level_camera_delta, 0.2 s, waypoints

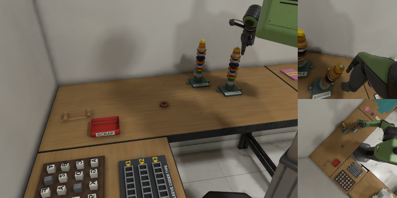R 459 454 1089, 1 100 1, 43 -1 90, 21, tips 15 20 124, 15 68 124, 7 44 74, -10 40 66. Base. Camera 704, -1 56 83, 100 2 0

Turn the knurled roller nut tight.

R498500533501504499501t500500500i500503501m500500499r500500500
